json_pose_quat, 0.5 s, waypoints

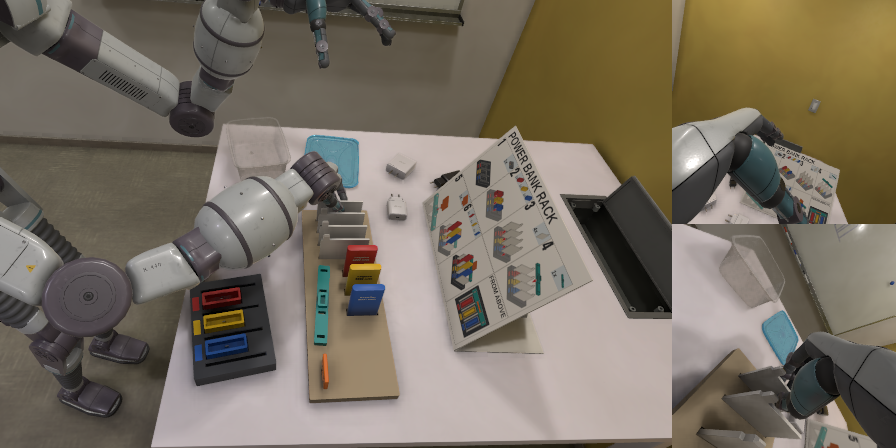R 766 268 87, 43 19 -88, -31 95 5, 8, tips 22 44 153, 33 72 155, 9 73 154. L 752 288 493, 64 -55 -53, -73 -64 -22, 119, tips 21 14 152, 30 -130 154, 6 -130 154. Base. Camera 845 -520 876, -7 67 -74, 97 20 10
{"right": {"position": [0.766, 0.268, 0.087], "rotation": [0.236, -0.147, 0.959, 0.062], "gripper": 0.008, "thumb": [0.022, 0.044, 0.153], "index": [0.033, 0.072, 0.155], "middle": [0.009, 0.073, 0.154]}, "left": {"position": [0.752, 0.288, 0.493], "rotation": [0.107, 0.775, -0.408, 0.471], "gripper": 0.119, "thumb": [0.021, 0.014, 0.152], "index": [0.030, -0.130, 0.154], "middle": [0.006, -0.130, 0.154]}, "base": [0.000, 0.000, 0.000]}

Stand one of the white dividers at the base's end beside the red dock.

{"right": {"gripper": 0.000, "thumb": [0.022, 0.052, 0.152], "index": [0.033, 0.064, 0.153], "middle": [0.009, 0.067, 0.153]}}
